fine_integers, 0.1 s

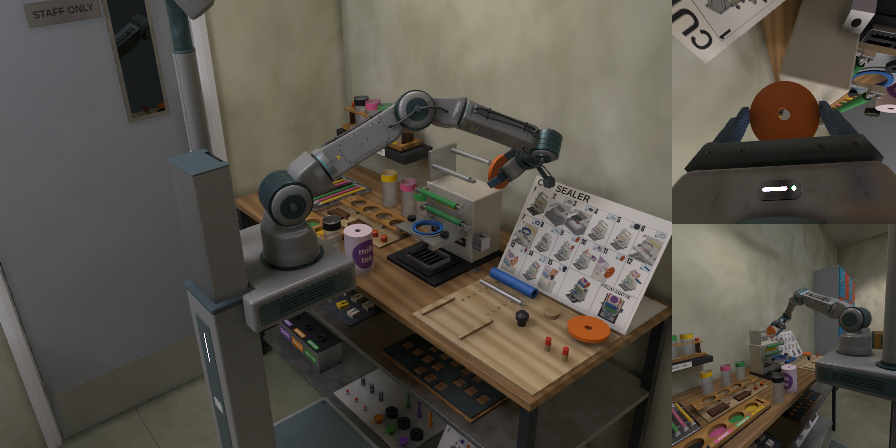R 708 -125 1053, 20 76 -62, -94 -3 -34, 99. Base. Camera -618 -1255 1785, 49 75 -46, 82 -57 -7
70772,-12477,105320,-17557,14583,4645,9860,0,0,0

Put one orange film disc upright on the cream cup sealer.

71210,-10863,106059,-17158,14319,4940,8500,5,0,2
